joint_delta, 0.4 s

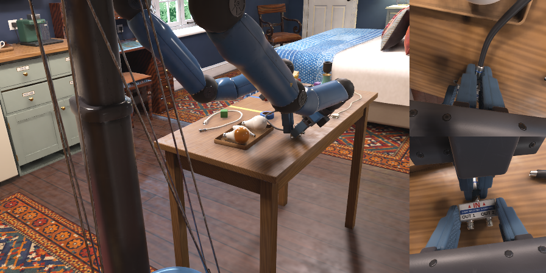R joints -12 40 47 40 -92 82, 597 36 31, -21 61 -77, 94 33 0, 54. L joints -9 30 72 15 -103 -57, 585 74 25, -8 -25 -97, 93 33 -17, 11. Torso joints 628. Base. Camera -383 -887 559, 49 78 -38, 84 -55 -5

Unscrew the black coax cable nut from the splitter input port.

R501502498500499499490 L531621250576472484497 B500500500
